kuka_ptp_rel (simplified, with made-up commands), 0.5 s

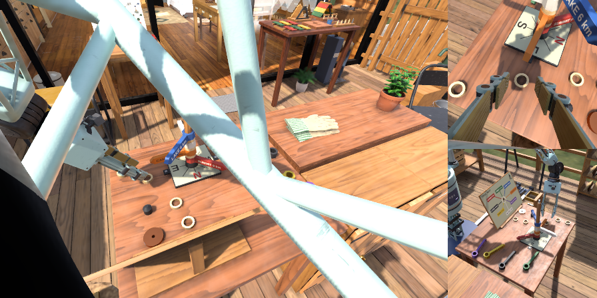R joints -24 59 83 -41 51 -52, 905 203 78, 14 -50 -86, -96 -29 1, 59. Torso joints 148. Base. Camera 350 144 617, 67 -32 -68, -41 -91 3

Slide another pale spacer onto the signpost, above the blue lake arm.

PTP_REL {A1 -0.29, A2 1.32, A3 -1.46, A4 -0.23, A5 1.72, A6 1.10}
